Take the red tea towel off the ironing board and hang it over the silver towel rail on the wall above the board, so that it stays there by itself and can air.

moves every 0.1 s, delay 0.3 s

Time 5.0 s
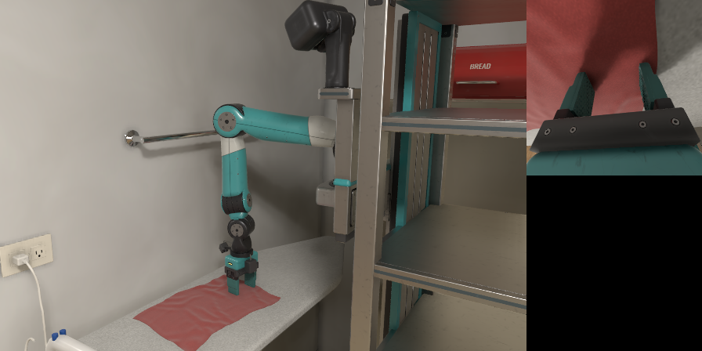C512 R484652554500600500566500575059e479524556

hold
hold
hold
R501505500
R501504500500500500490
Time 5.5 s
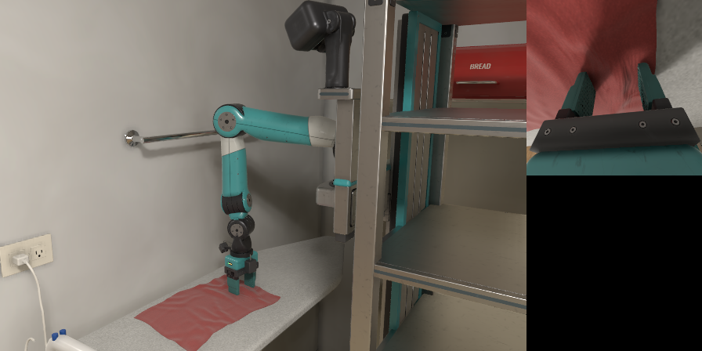C512 R484652554500600500566500575058e479524556

R501504500500500500490
R500504499499500500490
R500504499499500500490
R500504499500500500490
R500504499500500500490
R500504500499501500490
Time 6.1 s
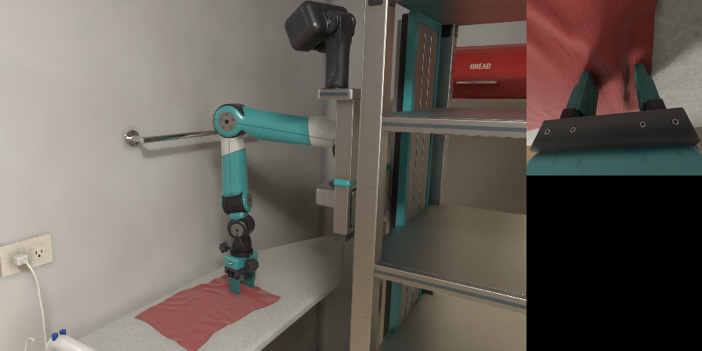C512 R484652554500600500566500575048e479524556

R501504500499501500490
R500504499500500500490
R500504499500500500490
R500504499499500500490
R500504499499500500490
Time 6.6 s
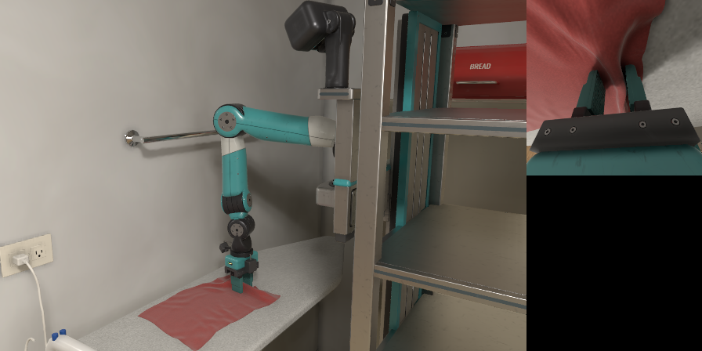C512 R484652554500600500566500575023e479524556

R500504499500500500493
R500504499500500501494
hold
hold
R500503500
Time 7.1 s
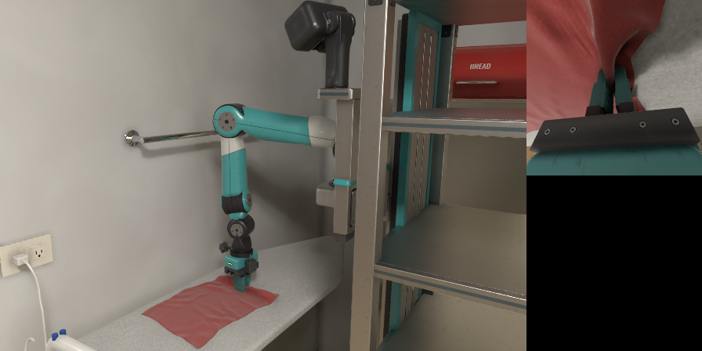C512 R484652554500600500566500575007e479524556

R500499500499500500500
R500493500498501501500
R499481500497502502500
R499469500497503503500
R498460501496504504500
R498455501495505505500
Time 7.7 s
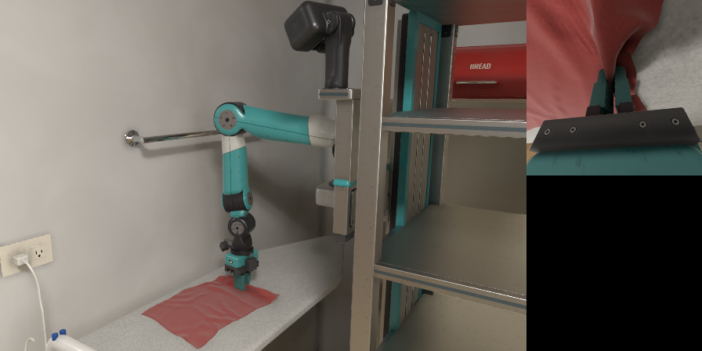C512 R484648554498600498567503574007e480520557

R498452502495507506500
R497450502495508506500
R496447502495509505500
R495446502495510505500
R495444503496512506500
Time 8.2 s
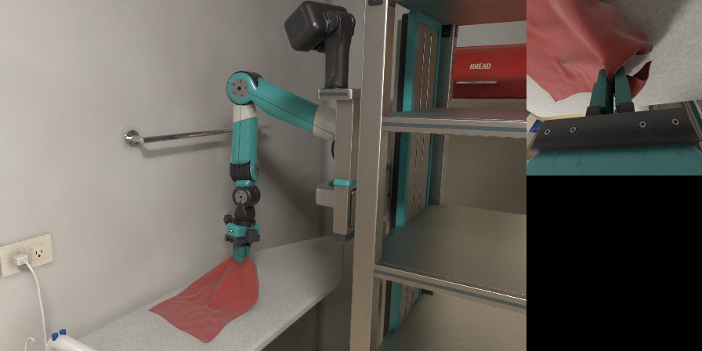C512 R483623555488599490574515566007e492496562

R495444503496512506500
R495445503496511507500
R494444504496512507500
R493443503497513507500
R493445503497512507500
